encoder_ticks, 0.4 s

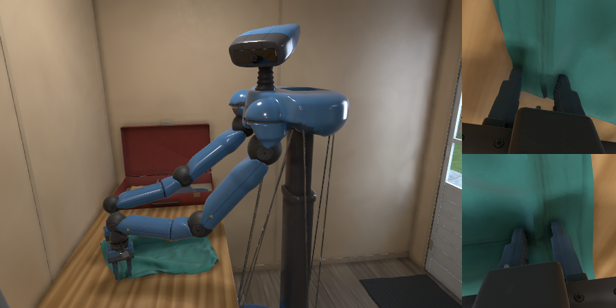R joints -15 49 33 0 -83 -100, 667 -56 22, 0 0 -100, 91 42 0, 30. L joints -12 33 63 0 -95 -63, 615 99 15, 1 -1 -100, -97 -25 0, 39. Torso joints 665. Base. Camera 297 1166 785, -11 -96 -27, -99 12 -2
1875,2611,2426,2047,1104,914,30,1909,2420,2762,2051,965,1330,39,665,0,0,2048

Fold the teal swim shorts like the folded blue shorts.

1875,2618,2407,2047,1116,914,0,1908,2424,2746,2047,970,1332,21,665,0,0,2048
